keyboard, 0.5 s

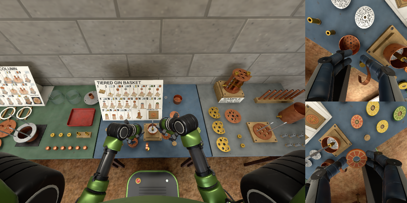R 75 741 250, 1 100 0, 85 -1 -52, 44, tips 0 -31 145, 12 31 147, -12 31 147. L -100 819 249, -2 100 -1, 83 2 55, 18, tips 0 18 145, 12 -17 146, -12 -18 147. Base. Head 0 58. Camera 912, 0 85 53, 100 0 0

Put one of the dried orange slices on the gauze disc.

R> a42 r30 w34 q5 x15 L> a13 f19 q1 x1
